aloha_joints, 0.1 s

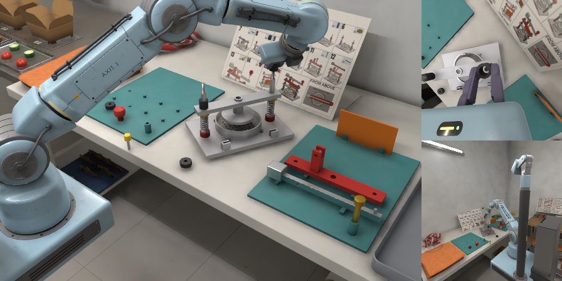R joints 26 52 -8 56 17 93 49, 696 -223 1046, 30 52 -80, 87 -50 0, 22. Torso joints 533. Base. Camera -251 -755 1580, 63 51 -59, 62 -78 -2
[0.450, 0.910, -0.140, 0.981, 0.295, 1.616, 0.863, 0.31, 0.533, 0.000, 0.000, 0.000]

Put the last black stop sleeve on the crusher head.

[0.450, 0.922, -0.137, 1.005, 0.315, 1.579, 0.854, 0.00, 0.533, 0.000, 0.000, 0.000]
